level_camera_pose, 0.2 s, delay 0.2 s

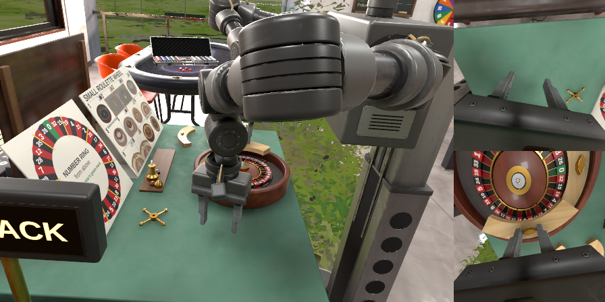R 80 444 978, 0 100 0, -100 0 0, 31. L 12 439 540, 0 100 0, -95 0 30, 60. Base. Camera 557, 3 45 89, 100 -6 0
R520611495500600500400500500031 L503610385500600500405500530060 B500500500

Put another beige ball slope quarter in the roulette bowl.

R520614499500600500400500501000
